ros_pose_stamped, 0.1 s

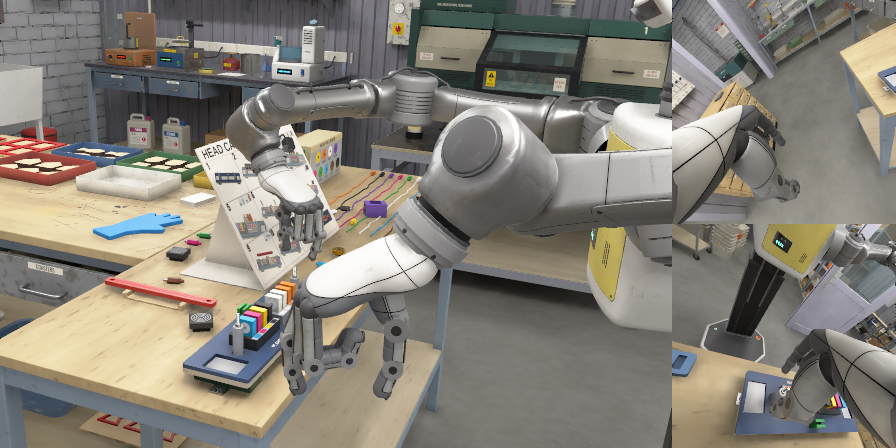R 614 -77 124, -2 -1 -100, -86 51 1, 29, tips 13 19 134, 16 80 135, 7 47 75, -11 43 69. L 433 511 228, 0 0 -100, -97 -24 0, 37, tips 13 -14 134, 16 -88 136, 7 -47 80, -11 -43 71. Base. Camera 348 1042 551, 17 -93 -31, -98 -20 5
right_pose: {position: {x: 0.6142, y: -0.0766, z: 0.1242}, orientation: {x: 0.495, y: -0.869, z: 0.000, w: 0.010}}
right_gripper: {position: 0.0290}
right_thumb: {thumb_x: 0.0133, thumb_y: 0.0185, thumb_z: 0.1338}
right_index: {index_x: 0.0162, index_y: 0.0801, index_z: 0.1352}
right_middle: {middle_x: 0.0069, middle_y: 0.0474, middle_z: 0.0751}
right_ring: {ring_x: -0.0108, ring_y: 0.0432, ring_z: 0.0689}
left_pose: {position: {x: 0.4332, y: 0.5115, z: 0.2283}, orientation: {x: 0.787, y: -0.617, z: 0.001, w: 0.001}}
left_gripper: {position: 0.0374}
left_thumb: {thumb_x: 0.0126, thumb_y: -0.0137, thumb_z: 0.1336}
left_index: {index_x: 0.0164, index_y: -0.0878, index_z: 0.1355}
left_middle: {middle_x: 0.0069, middle_y: -0.0468, middle_z: 0.0799}
left_ring: {ring_x: -0.0107, ring_y: -0.0434, ring_z: 0.0713}
base: {forward: 0.0000, left: 0.0000, turn_left: 0.000}

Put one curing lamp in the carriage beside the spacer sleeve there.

right_pose: {position: {x: 0.6137, y: -0.1385, z: 0.1414}, orientation: {x: 0.415, y: -0.910, z: -0.003, w: 0.011}}
right_gripper: {position: 0.0433}
right_thumb: {thumb_x: 0.0113, thumb_y: 0.0075, thumb_z: 0.1338}
right_index: {index_x: 0.0161, index_y: 0.0912, index_z: 0.1352}
right_middle: {middle_x: 0.0063, middle_y: 0.0475, middle_z: 0.0794}
right_ring: {ring_x: -0.0108, ring_y: 0.0432, ring_z: 0.0703}
left_pose: {position: {x: 0.4331, y: 0.5109, z: 0.2288}, orientation: {x: 0.787, y: -0.617, z: 0.000, w: 0.000}}
left_gripper: {position: 0.0373}
left_thumb: {thumb_x: 0.0128, thumb_y: -0.0133, thumb_z: 0.1337}
left_index: {index_x: 0.0162, index_y: -0.0881, index_z: 0.1355}
left_middle: {middle_x: 0.0069, middle_y: -0.0468, middle_z: 0.0800}
left_ring: {ring_x: -0.0107, ring_y: -0.0434, ring_z: 0.0714}
